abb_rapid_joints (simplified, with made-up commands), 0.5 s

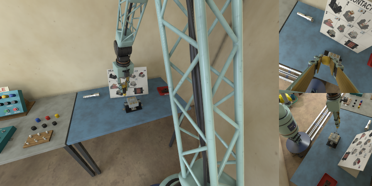R joints -5 23 115 0 29 -7, 744 65 240, 22 2 -98, 21 -98 3, 31. Torso joints 143. Base. Head -20 38. Camera 61 181 725, 74 -27 -61, -34 -94 0
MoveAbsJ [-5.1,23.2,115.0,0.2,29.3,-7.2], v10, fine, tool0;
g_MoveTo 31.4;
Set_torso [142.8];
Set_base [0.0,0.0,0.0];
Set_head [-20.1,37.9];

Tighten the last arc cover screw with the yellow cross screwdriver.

MoveAbsJ [-8.2,24.1,113.7,-12.2,32.0,36.9], v100, fine, tool0;
g_MoveTo 0.0;
